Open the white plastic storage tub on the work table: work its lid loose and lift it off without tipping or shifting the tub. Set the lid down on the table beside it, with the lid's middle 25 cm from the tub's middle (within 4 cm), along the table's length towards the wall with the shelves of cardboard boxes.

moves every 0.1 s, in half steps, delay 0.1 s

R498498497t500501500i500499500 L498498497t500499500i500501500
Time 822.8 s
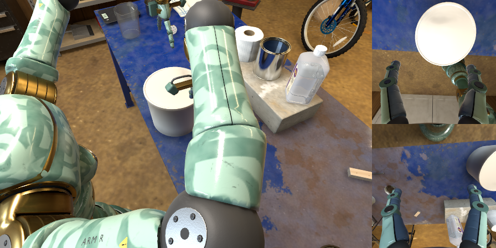C554 R508591319500600500459500591083t500451596i500549597e504559257 L487600400500600500541500409083t500550596i500451597e424568398

R501508504503506508500t500509500i500488500 L494502502504508499500t500490500i500512500
R505524518508516519500t500512500 L488510508509522496500t500488500i500512500
R507538532511526531500t500511499i500490499 L483516514514534496500t500489500i500511500
R508546538514532539500t500508499i500497499 L478520517518542495500t500492499i500510499
R509552542516536542500i500496500 L474524519520544494500t500494500i500510500
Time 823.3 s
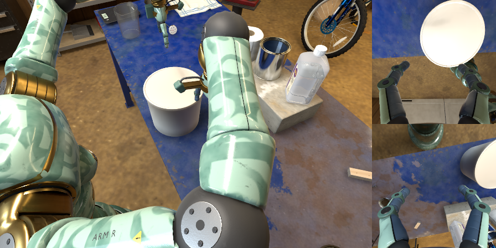C554 R509595323487599505470491595064t500462597i500537597e506563259 L485602402502600506528505404064t500538597i500463597e421570399

R509554542516536542500t500501501i500489500 L474526519520546494500t500495500i500504500
R508552541514536543500t500516500i500467494 L476526518520546494500t500495500i500504500
R507552539514536543500t500501500i500501500e518554512 L478528517520546494500t500501500i500509499
R505554540516536542500i500509500e516554513 L478530517520546494500t500485498i500530491
R503556541516536542500 L478530514520546494500t500498500i500499500
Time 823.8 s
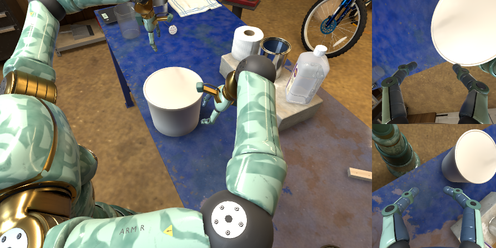C554 R511611337453583531514473595038t500472597i500521597e512577263 L479610409515596522483524404044t500531597i500476596e410578402

R503556541517534544500 L480532513520546494500t500497500i500499501
R502556539517536544500 L482534512520546494500t500505500i500485503
R502556539516536542500e504592507 L483534511518546495500
R501556538516536542500e498602504 L482534509520546494500
R498556537516536542500e491602508 L484536508520546494500
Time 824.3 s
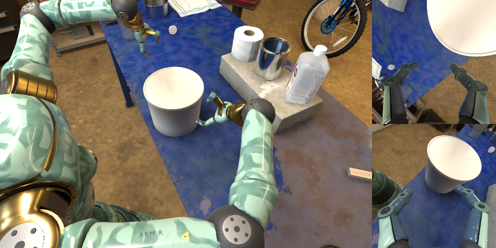C554 R512626349440555559554473580054t500467596i500532597e515596264 L474619413531591529448541425042t500528596i500474597e399588403

R496558537516536542500e484596508 L484538506520546494500
R493556533515534541500e477592508 L486536504518544495500
R491552530514532539500e471584507 L489534502517542493500
R489542524511526531500e471572507 L491528501514534496500
R491532516508520523500e474556505 L493522500511526498500
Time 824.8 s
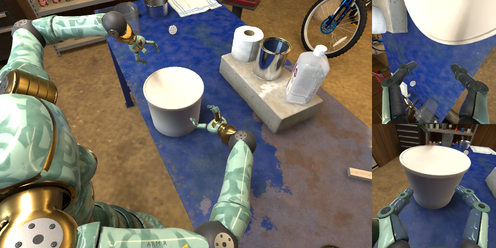C554 R511640359448524582583490556054t500467596i500532597e510621265 L471629415548583527427555459044t500528596i500473597e388598400

R493518507506512513500 L496512498506516498500
R496506501503504505500
hold
R499498498500500500500
hold
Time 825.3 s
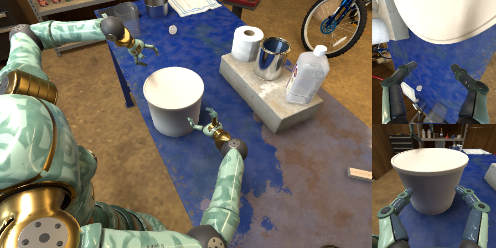C554 R510643361452517586587495549054t500467596i500532597e507629266 L471632415551582526424557468044t500528596i500473597e386601399

hold
hold
R498496494 L497496495
R497496492
hold
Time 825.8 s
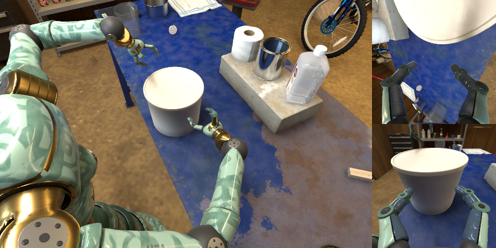C554 R510643361452517586587495549054t500467596i500532597e507629265 L471632415551582526424557468044t500528596i500473597e386601399

hold
R497500499 L502502499
R491508511 L517522503502500499500
R484516523 L533544509
R483514528 L543558507
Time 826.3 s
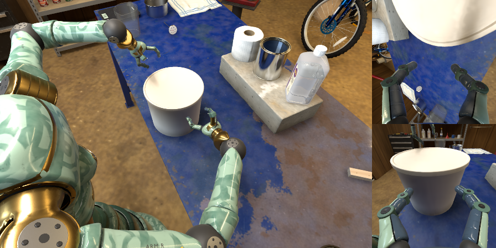C554 R509644362452517586587495549054t500467596i500532597e506629266 L473635416551582526425558468044t500528596i500473597e387600400

R482508527 L544556504
R482502524e495502518 L533540495e548488514
R483498518e496500522 L520520487e532498508
R486496514e495498518 L512506485e521500506
R488498511e496498515 L507500486e514498503
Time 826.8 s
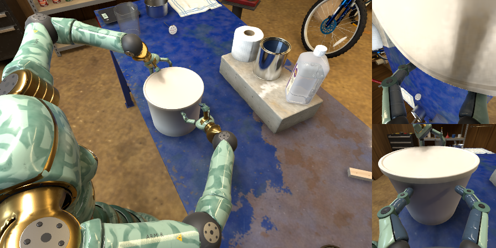C554 R505646369452517586587495549054t500467596i500532597e505631272 L482646416551582526425558469044t500528596i500473597e398596403

R491498508502500499500 L506498487
R491496508505500497500 L504498485
R491496508507502493500t500502501
R490494507508504487500 Lt500499501i500501500
R490494507510504486500t500507502
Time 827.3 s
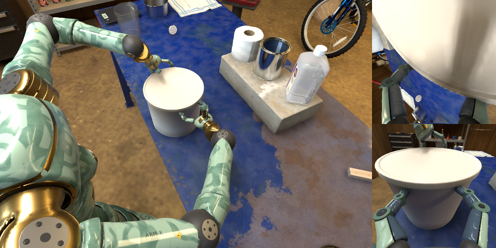C554 R504646370452516586586490550060t500461595i500532597e504631274 L483646414552582525424558469045t500528596i500472597e399596404

R490494507510504486500t500508502
R490492507510504486500t500510502
R493494504511504488500t500511502 L503496493i500502500
R499496496t500509502i500494501 L498496501
R506496487t500507501 L494496509
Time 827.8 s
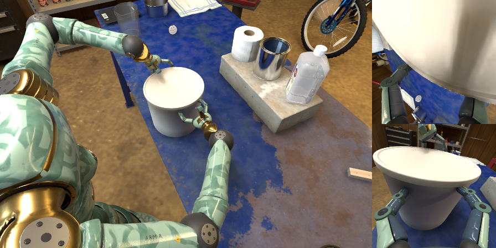C554 R504645370454515588585477548061t500462596i500534596e504632272 L483646415552582525424558469045t500528597i500472597e399596404

R509496484498502504500 L488492508i500503500
R509496484494500506500i500497500 L486488504i500501500
R505498489496500505500t500499500i500504500 Lt500500499
Li500499500
hold
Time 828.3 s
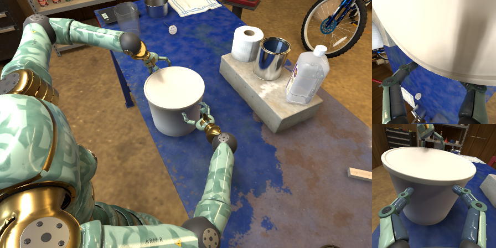C554 R506645367454515588586481548052t500467597i500530597e504632270 L481645416552582526425558469042t500527597i500474597e396596403

hold
R497492495484502498500 L496488501498500494500
R497488492472504497500 L493480504497498488500
R496486491463504496500 L493474504497498485500
R494486494462504497500e532424508 L497472502497498485500
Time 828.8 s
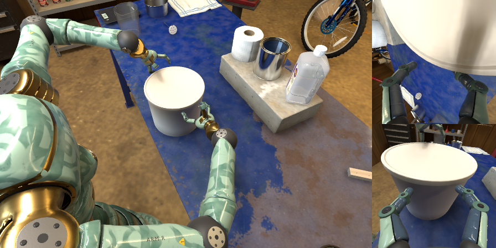C554 R506644367456527586586486549055t500467597i500533597e507627269 L480642417556579525428561467043t500527596i500473597e394597402

R494488499463504496500e526420517 L500476500494498484500
R494490502463504496500e516428523 L503480498494498484500
R492492503469504497500 L505486497497498488500
R493494504476504497500 L506490494498498489500
R494496506 L505494489
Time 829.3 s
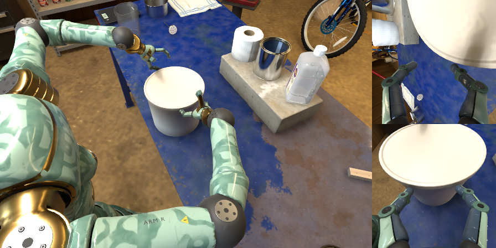C554 R504642367460554574588499548055t500467597i500533597e513609273 L481637418565572524437568463043t500527596i500473597e391598401

R493496507 L506496487
R493494504500500500500 L503496491
R494490502 L502492492
R496482501i500499500 L500482493t500501501
R496474501t500502500 L500472493
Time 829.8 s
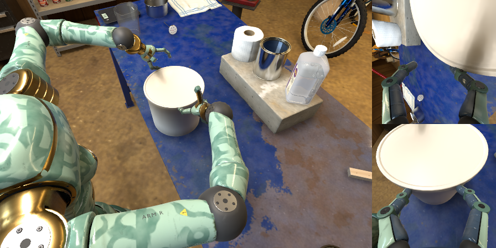C554 R504641369461557572588500547059t500465596i500534597e513605275 L482636417566571524438569463043t500527596i500473597e391598401

R496470501t500503500i500498500 L501468494t500502501
R496468501 L501468494t500502500
R496478501t500505500i500495500 L500478493
hold
hold
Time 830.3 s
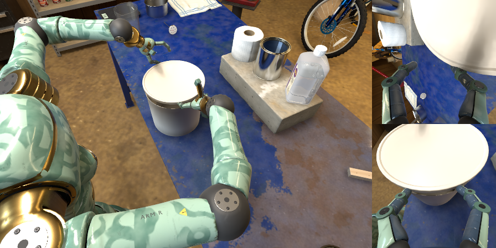C554 R504635369461557572588500547059t500464596i500534597e513602275 L482630417566571524438569463044t500528597i500473597e390597401

hold
R503498486 L507498478
R512498468500498500500 L515498461500498500500
R525498447 L526498437
R533498430502496499500e507504445 L532498421499496498500
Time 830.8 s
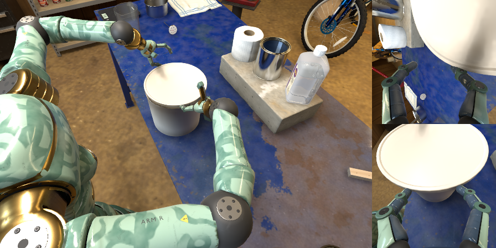C554 R506634364461558572588500548059t500465596i500535597e514602272 L484630412566571524438569463044t500528597i500473597e392597402

R539498418e504504435 L537498408499496498500
R542498412500496500500e501508432 L540498401498496501500
R543500409501496502500e496508428 L541498399498496501500
R543500409501496502500 L542498397499496498500
R544498408500496500500 L542500397499496498500t500500499e608468496
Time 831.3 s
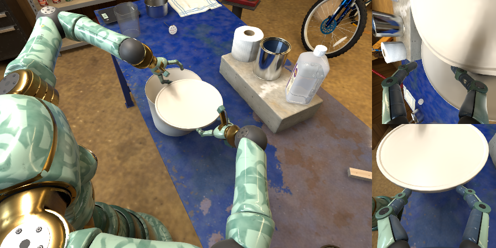C554 R518634342458557571586500551059t500465596i500534596e514603254 L494630389565572526439569461044t500528597i500473597e407592405

R544502408500496500500 L541502399499496498500
R542512412502496499500 L540512401499494498500
R540528416502496499500e486512461 L538528405
R532554428e489520476 L531552420500496500500
R522576447500498500500e492530491 L524574438t500500501
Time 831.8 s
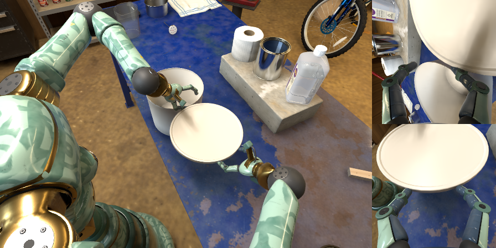C554 R530639318456558569584500554058t500465596i500534596e511606239 L504634365564571529441569459044t500528596i500473597e435587400

R512590468 L516590458
R506598484 L508598476
R499602496 L502602489e527564482
R494602502 L499602496e519562482
R492594503 L498592497e515556483
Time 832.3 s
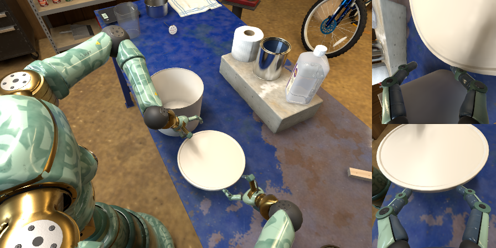C554 R533663311456558568584500554058t500465596i500534596e509616240 L507659358563572530441569458044t500528597i500473597e450600394

R495580503 L498580497e511552483
R495560503 L498562497e509540484
R493544504 L498544497e507528488
R493530504 L498528497e506518491
R494518502 L501518497
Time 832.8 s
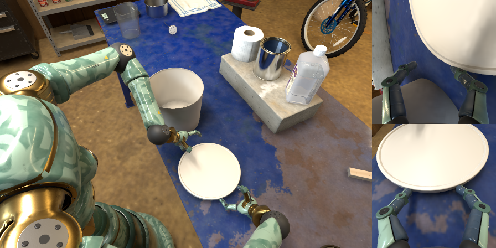C554 R533681311456558568584500554057t500465596i500534596e507625248 L507676358563571530441569458043t500527597i500473597e452611391

R494508502
L501504497
R495500503501498502500
Lt500505501
Lt500506501
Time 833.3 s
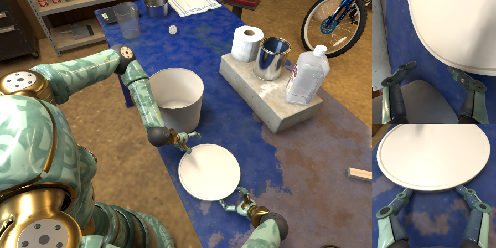C554 R533682311455558568584500555057t500466596i500534596e507627249 L507678357563572529441569458040t500524596i500473597e452613390

L500502500t500507501
R498500497t500500501i500499501 L498502504t500508501
R503498491t500494501i500505501 L493500507499498498500
R506490487t500489500i500510500 L484486501t500509500
R508476483i500511500 L474468491t500509500
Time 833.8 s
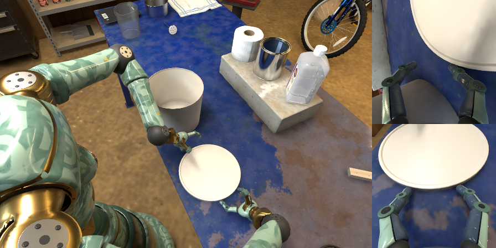C554 R534682310455557568584500555062t500463597i500536597e507627250 L506677358564572529442569457041t500525596i500473597e451613391

R510452479 L466442477t500505500
R511434476t500498500i500503500 L455422468t500497500e497464509
R511424476 L448412462t500495500e502460506
R510422479 L453410462e507460503
R507428486 L481416464e519460492
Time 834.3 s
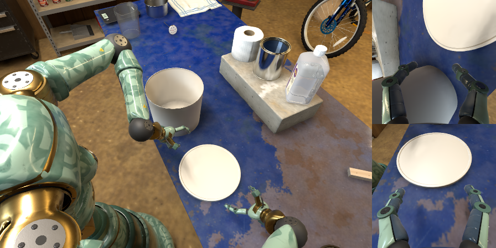C554 R537667305455557568584500555079t500455597i500545597e508620242 L496659351564571529442569457045t500529596i500473597e450606393

R505440489 L509428467e528462484
R501464494 L514456478
L504484492
hold
hold
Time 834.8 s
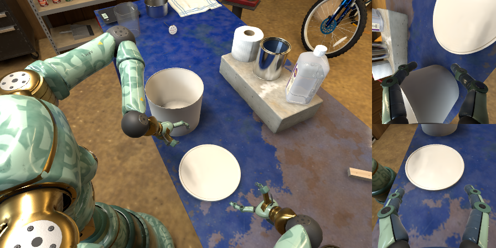C554 R539657303455557568584500555079t500455597i500545597e509614238 L497647345564571529442569457044t500528596i500473597e454599391

hold
hold
R497498502 L498500504
hold
R497498502
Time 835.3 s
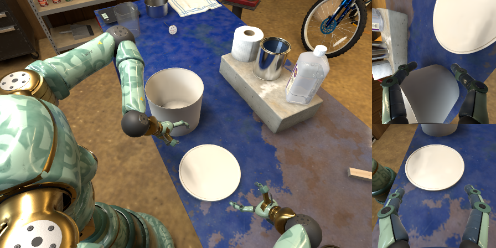C554 R538657303455557568584500555079t500455597i500545597e509614238 L497647346564571529442569457044t500528596i500473597e454599391

L497500499
hold
hold
hold
hold
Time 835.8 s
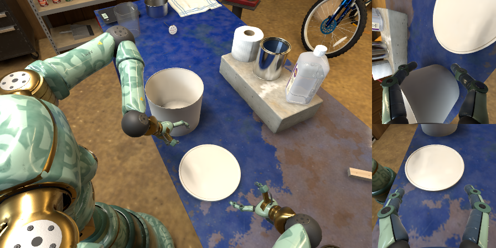C554 R538658303455557568584500555079t500455597i500545597e509614238 L497648346564571529442569457044t500528596i500473597e454599391

hold
hold
hold
hold
hold
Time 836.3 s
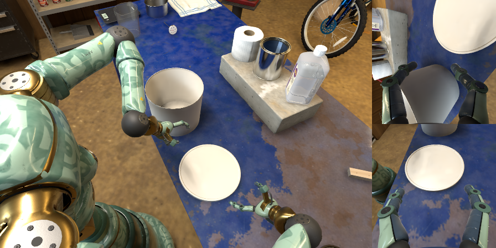C554 R538658303455557568584500555079t500455597i500545597e509614238 L497648346564571529442569457044t500528596i500473597e454599391

hold
hold
hold
hold
hold
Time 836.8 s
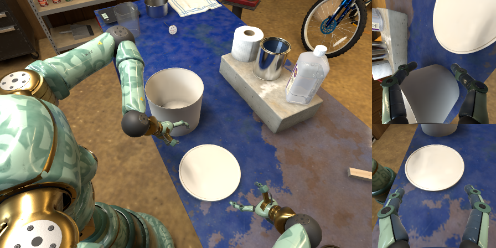C554 R538658303455557568584500555079t500455597i500545597e509614238 L497648346564571529442569457044t500528596i500473597e454599391

done
